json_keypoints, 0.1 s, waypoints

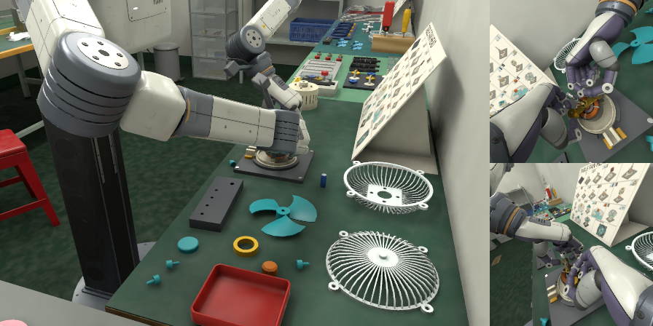R 425 -22 70, -60 51 -62, 64 77 1, 0, tips 20 38 105, 20 50 106, 6 44 71, -10 41 63, -22 39 57. L 432 35 61, 0 0 -100, -99 14 0, 11, tips 18 -28 106, 18 -66 108, 6 -43 74, -10 -40 66, -22 -39 59. Base. Camera 628 -820 459, -28 83 -48, 95 32 0
{"right": {"points": [496.8, -82.8, 143.8, 418.7, -29.3, 69.5, 431.6, -13.9, 69.7], "thumb": [19.7, 38.5, 105.2], "index": [19.5, 50.1, 106.1], "middle": [6.0, 43.7, 71.0], "ring": [-10.1, 40.9, 62.7], "little": [-21.5, 39.5, 57.0]}, "left": {"points": [431.9, 35.3, 180.9, 416.8, 37.6, 60.9, 447.5, 33.1, 60.9], "thumb": [17.8, -28.3, 106.2], "index": [17.7, -65.6, 108.3], "middle": [6.5, -43.1, 73.9], "ring": [-9.8, -40.5, 65.8], "little": [-21.8, -39.3, 59.1]}, "base": [0.0, 0.0, 0.000]}

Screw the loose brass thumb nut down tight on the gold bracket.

{"right": {"points": [496.2, -84.4, 134.6, 417.8, -31.4, 60.1, 430.7, -16.1, 60.2], "thumb": [17.8, 40.2, 105.5], "index": [19.1, 49.0, 106.5], "middle": [5.9, 43.7, 71.4], "ring": [-10.2, 41.0, 63.2], "little": [-20.7, 39.7, 57.5]}, "left": {"points": [433.6, 35.1, 187.9, 419.2, 37.3, 67.9, 448.1, 33.0, 67.9], "thumb": [17.8, -29.8, 106.2], "index": [17.7, -63.6, 107.3], "middle": [6.5, -43.2, 74.0], "ring": [-10.0, -40.4, 65.0], "little": [-21.2, -39.4, 59.5]}, "base": [0.0, 0.4, 0.000]}
